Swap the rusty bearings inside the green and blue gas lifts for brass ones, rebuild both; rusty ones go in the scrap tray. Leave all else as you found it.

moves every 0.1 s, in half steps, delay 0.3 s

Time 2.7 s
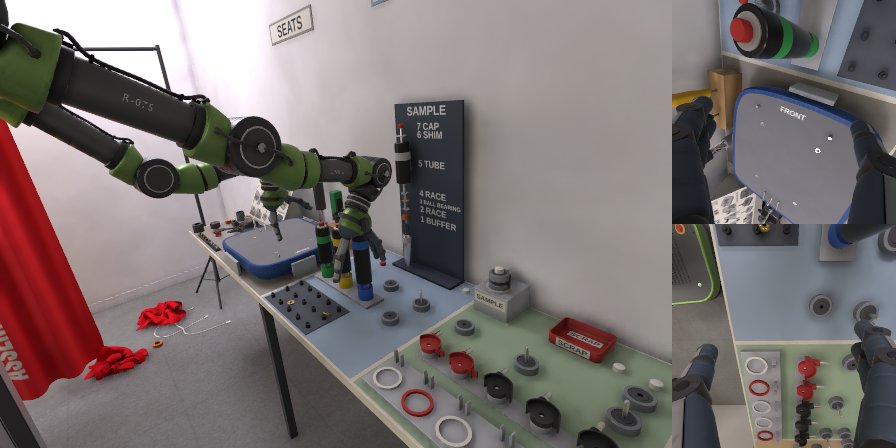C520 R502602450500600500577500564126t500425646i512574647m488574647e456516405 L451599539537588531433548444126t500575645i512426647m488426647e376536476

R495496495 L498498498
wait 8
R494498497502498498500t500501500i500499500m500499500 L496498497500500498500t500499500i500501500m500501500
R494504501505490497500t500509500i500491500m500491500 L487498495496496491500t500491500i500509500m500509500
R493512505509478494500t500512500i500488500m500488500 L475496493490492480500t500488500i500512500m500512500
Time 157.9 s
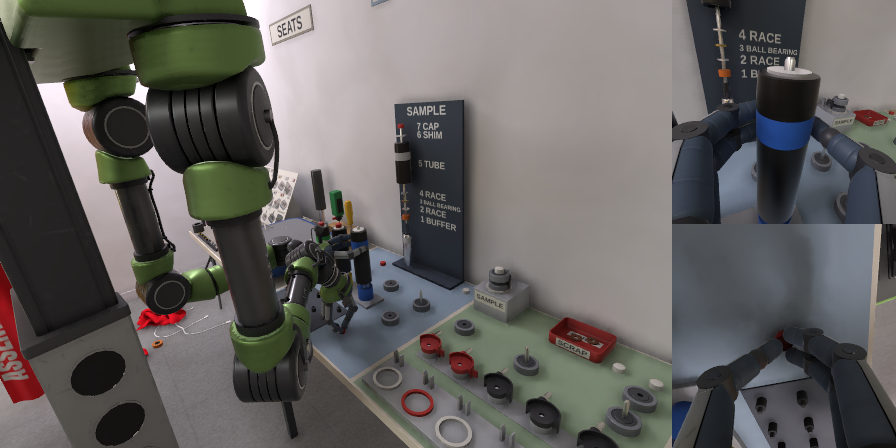C520 R485648454500600500411500455001t500490645i512508646m488508647e462597360 L504607491597500524524501403041t500529644i512471645m488471646e383597437

R500446500t500508497i500493497m500492497
R506422501
R515400505500498500500t500510496i500492497m500491496
R526380513500496500500t500511495i500491496m500490495
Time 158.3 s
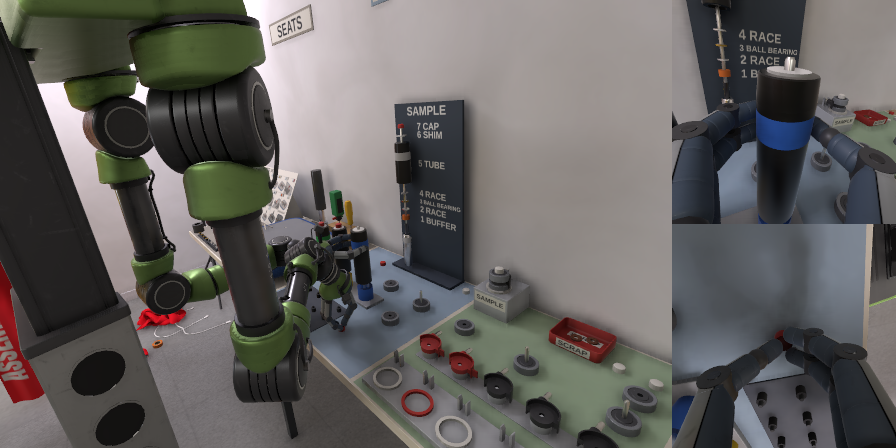C520 R485645454500600500411500455001t500490644i512508646m488508647e462597360 L504607491597500524524501403041t500529644i512471645m488471646e383597437

R532368523500492500500
R538364536500490500500t500512495i500490496m500489495
R540364547500488500500
R542368557498488500500
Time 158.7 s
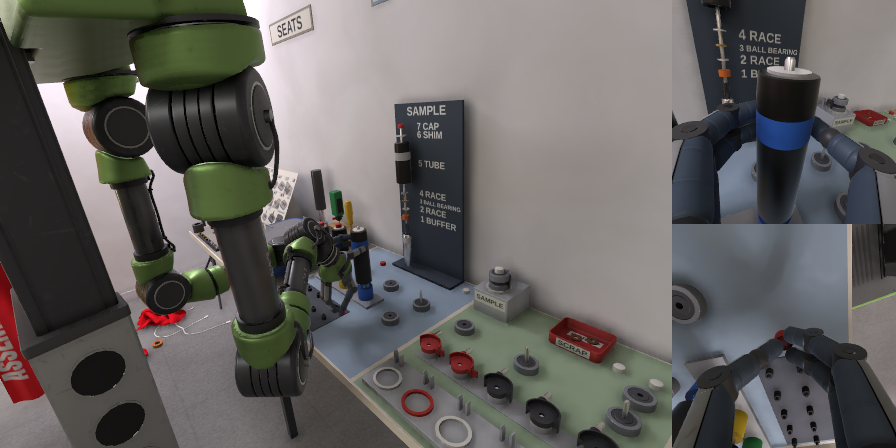C520 R487631455500600500411500454001t500490644i512508646m488508647e462597363 L504607491597500524524501403041t500529644i512471645m488471646e383597437

R540372565498488500500
R541376573500488500500
R537380581500488500500
R538386589500488498500
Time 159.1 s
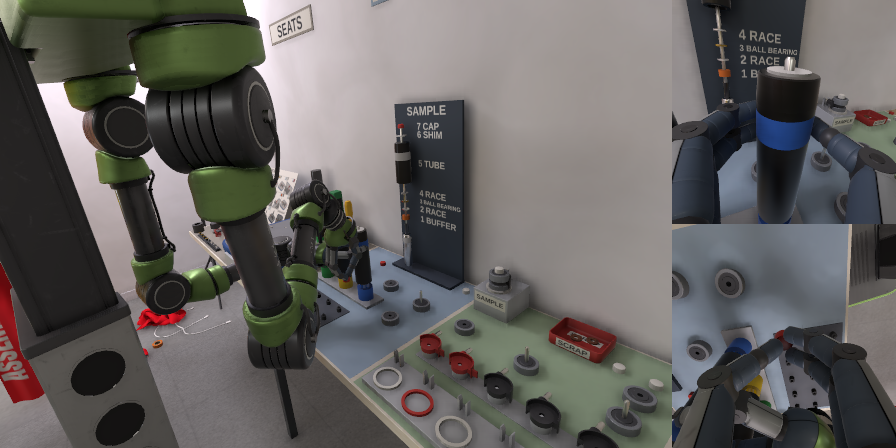C520 R493610462500600500414500449001t500490645i512508647m488508647e465595378 L504607491597500524524501403041t500529644i512471645m488471646e383597437

R534392594500490498500
R531408594500492500500
R526426585
R518456563
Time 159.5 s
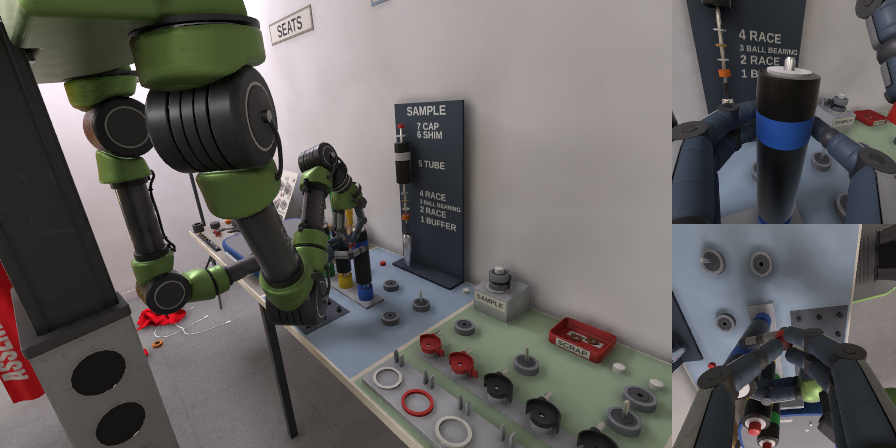C520 R499593473500600500417500444001t500490645i512508647m488508647e471588399 L504607491597500524524501403041t500529644i512471645m488471646e383597437

R511484539
R505498517
R501502504502500498500
hold
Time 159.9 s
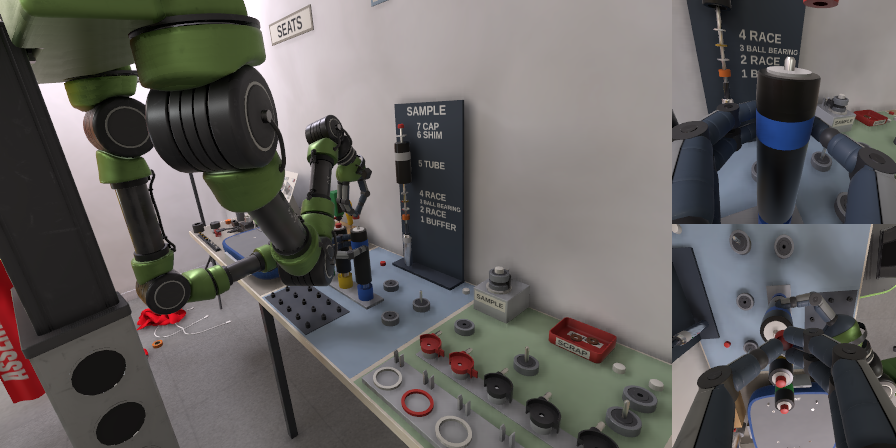C520 R504578489500600499420499440001t500490645i512508647m488508647e475578415 L504607491597500524524501403041t500529644i512471645m488471646e383597437

hold
R500500498
hold
R498510498t500521488i500482491m500482491
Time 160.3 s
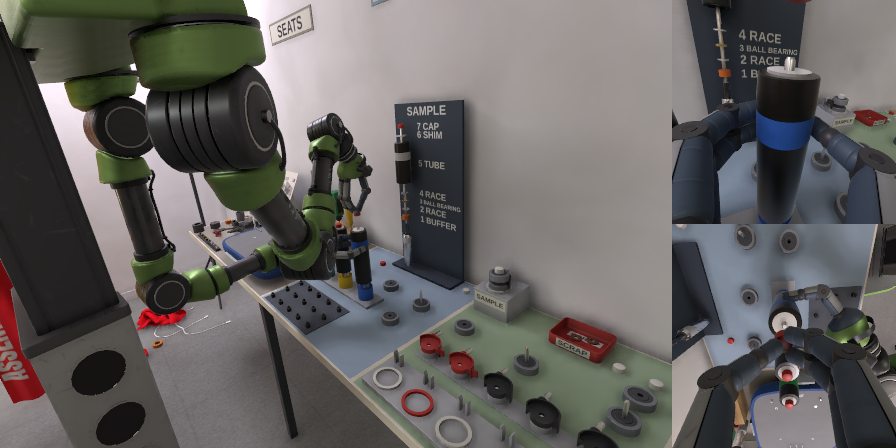C520 R505578491500600500420500440001t500491645i512508647m488508647e475577416 L504607491597500524524501403041t500529644i512471645m488471646e383597437

R496528497t500526484i500478488m500477488
R496544497t500526483i500477487m500477487
R496550497t500527483m500476487
R498548498i500476487m500475486
R499542496t500528482i500475486
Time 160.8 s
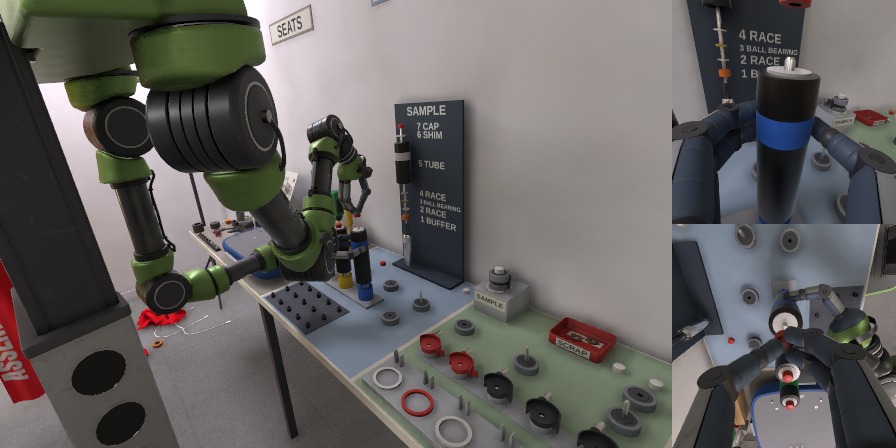C520 R505579491500600500420500440000t500491644i512508647m488508647e475578416 L504607491597500524524501403041t500529644i512471645m488471646e383597437

R498536498
R498532498t500529481i500474485m500474485
R498530498t500530480m500473484
Ri500473484
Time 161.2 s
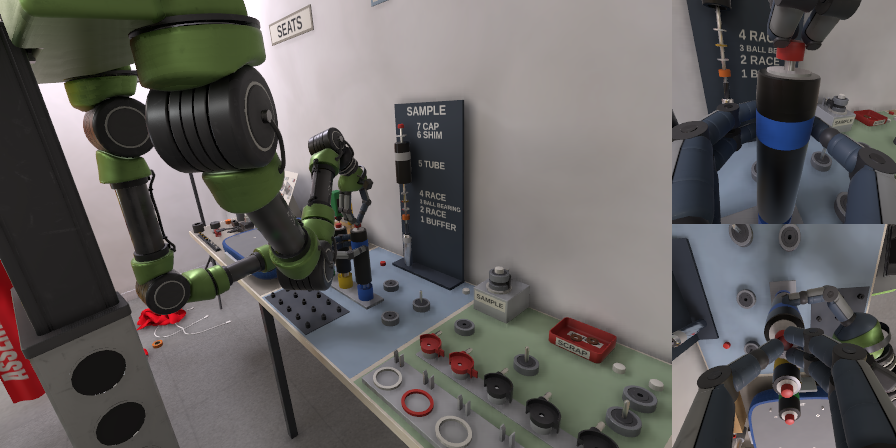C520 R505587491500600500420500440000t500491644i512509647m488508647e474580412 L504607491597500524524501403041t500529644i512471646m488471646e383597437

Rt500531479i500472484m500472483
hold
Rt500532477i500472483m500471482
hold
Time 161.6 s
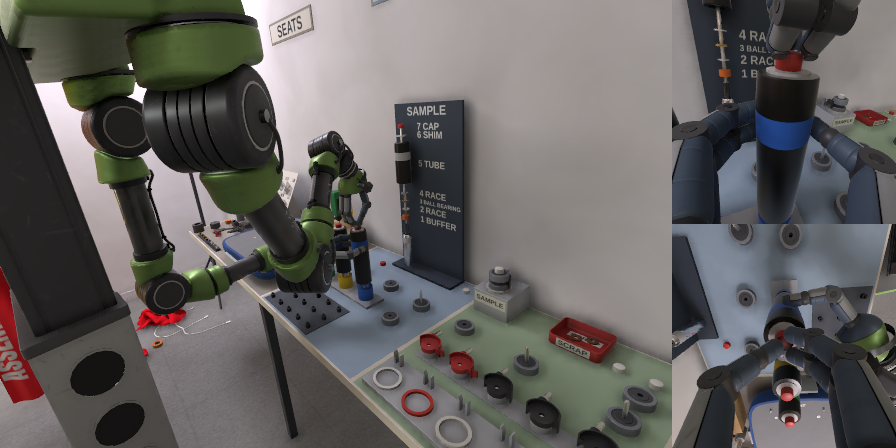C520 R504588491501600501420501440000t500491644i512509647m488508647e474581411 L504607491597500524524501403041t500529644i512470646m488470646e383597437

Rt500534476i500471483
R501520496
R501512496t500535475i500470482m500470481
R500504498
R500498498
R498496498 L498498498
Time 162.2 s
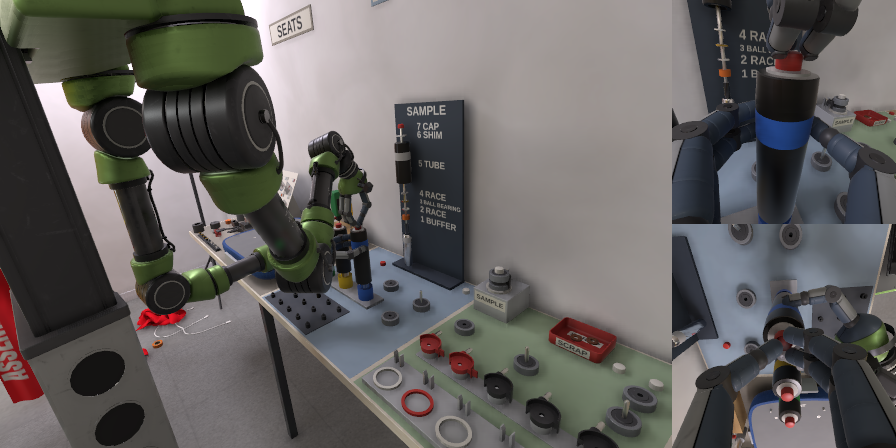C520 R505588491501600501420501440001t500490644i512508646m488508646e474581411 L504607491597500524524501403041t500529644i512470646m488470646e383597437

hold
hold
hold
hold
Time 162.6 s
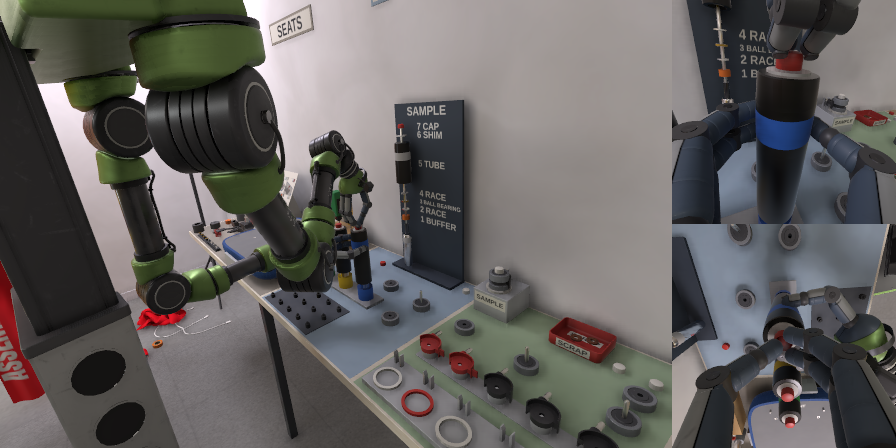C520 R505588491500600500420500440001t500490644i512508646m488508646e474581411 L504607491597500524524501403041t500529644i512470646m488470646e383597437

Rt500534476i500471482m500471482 L498500498t500471489i500525493m500526492
R500498498t500523485i500481489m500481489 Lt500489497i500509498m500509498
Rt500500497i500503497m500503497 Lt500501500i500499500m500499500
R500496498t500482501i500519500m500519500 L496500497t500502500i500498500m500498500
R498478498t500478502i500522501m500523501 L479500492t500503500i500497500m500497500
R499458496t500480503i500519502 L456500487t500503500i500496500m500496500
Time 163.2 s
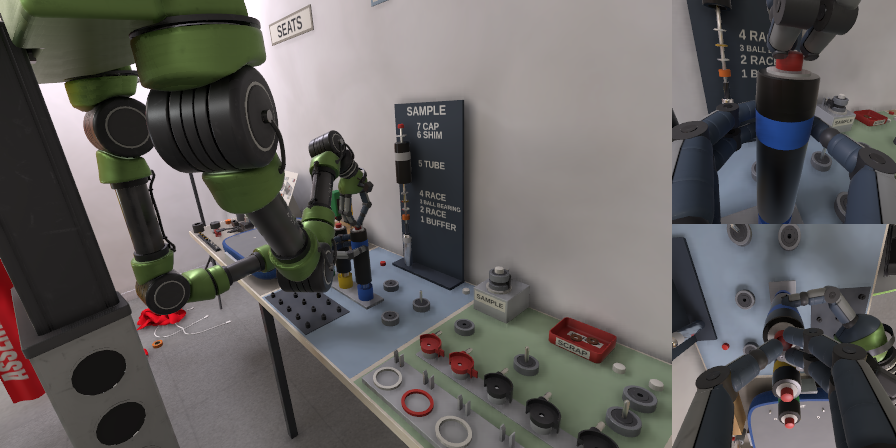C520 R505588491500600500420500440001t500490644i512508646m488508646e474581411 L504607491597500524524501403042t500530644i512470646m488470646e382597436

R498432498t500492501i500508501m500508501 L421500478t500513500i500489500m500489500
R498410498m500502500 L393498473t500516501i500486501m500486501
R498396498t500501500 L376498469
R498396498 L374498469m500493500
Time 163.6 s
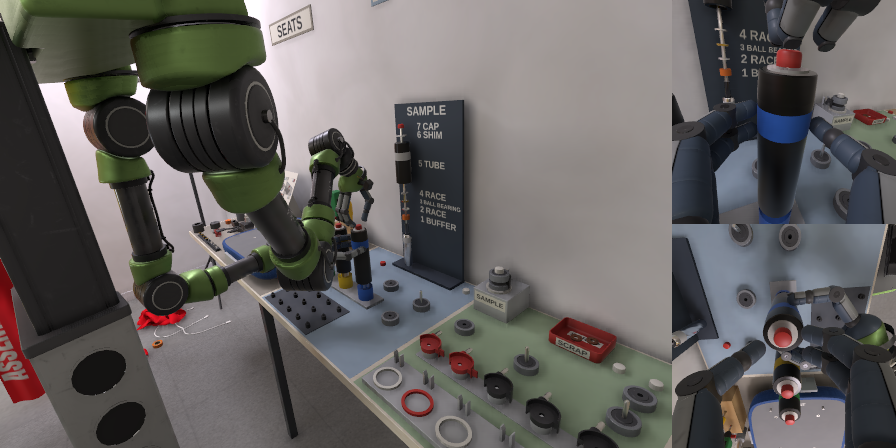C520 R505586491500600500420500440039t500471645i512527646m488527647e474580412 L502607490597501524524501403050t500533644i512467646m488467646e381597435

R499410496 L392498471
R501428496 L417498476
R501456496 L450498484
hold
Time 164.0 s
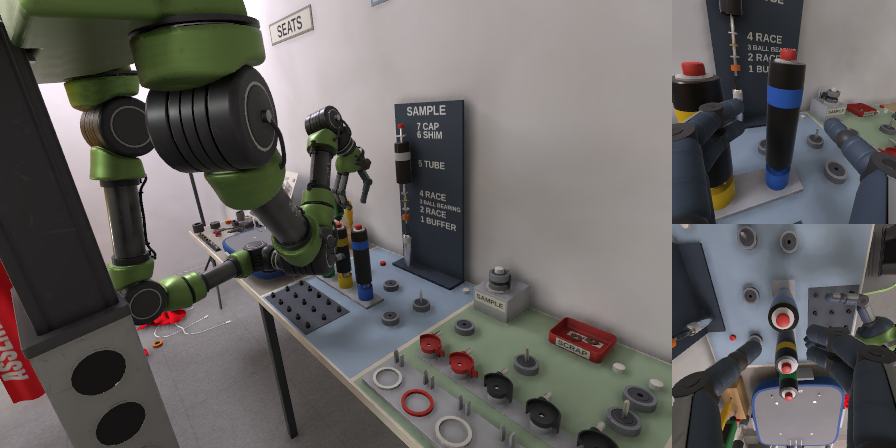C520 R504571491501600500420501440043t500470645i512529647m488529647e476574420 L484607486597501524524501403078t500548645i512453647m488453647e372595422

R500492498
hold
hold
hold
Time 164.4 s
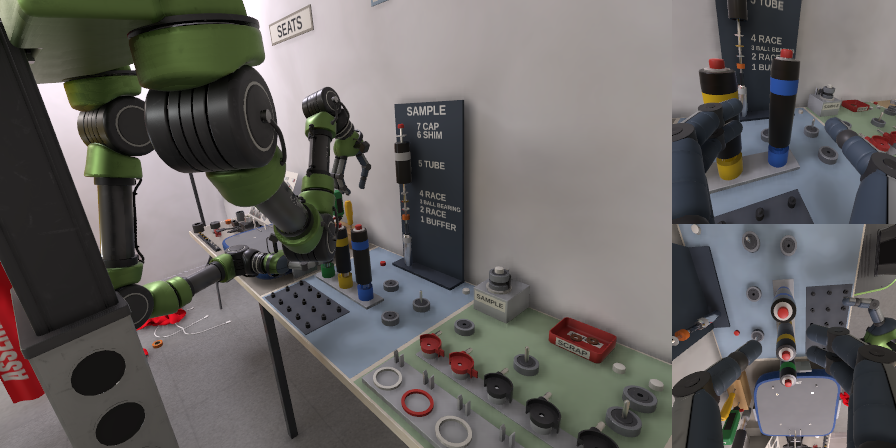C520 R505562491501600500420500440042t500470645i512529647m488529647e477570424 L473607483597500524524501403079t500549645i512453647m488452647e370592414

hold
hold
hold
hold
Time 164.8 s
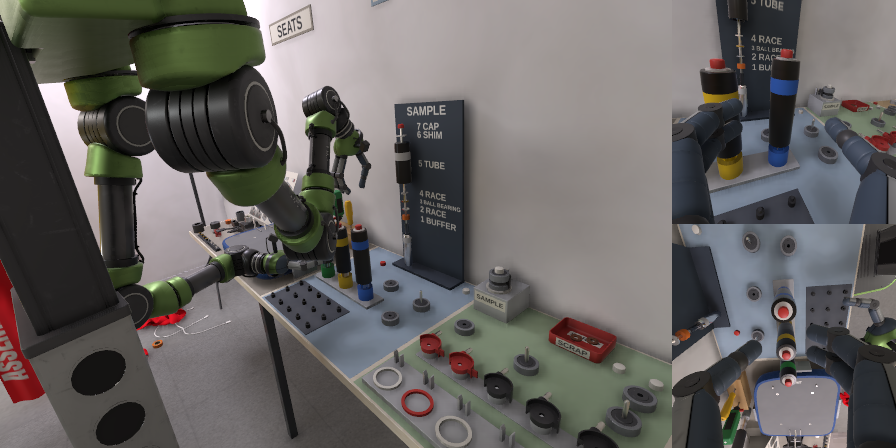C520 R505561491500600500420500440042t500470645i512529647m488529647e477570424 L473607483597500524524501403079t500549645i512453647m488452647e370592414

hold
hold
hold
hold
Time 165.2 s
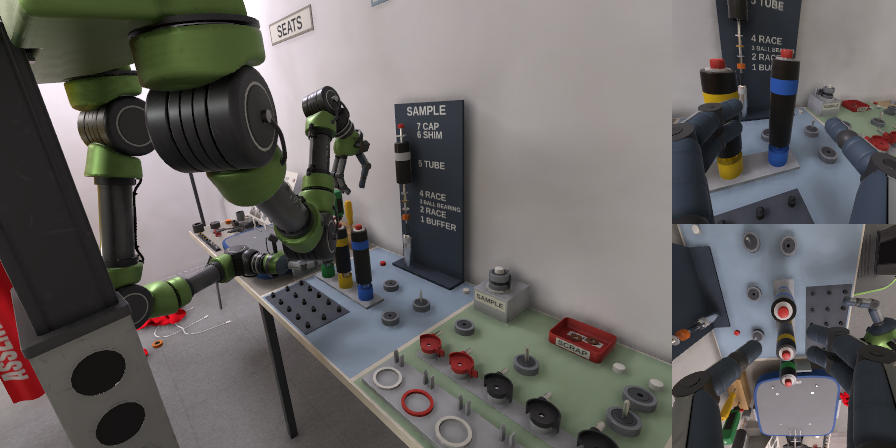C520 R505562491500600500420500440042t500470645i512529647m488529647e477570424 L473607483597500524524501403079t500549645i512453647m488452647e370592414

done
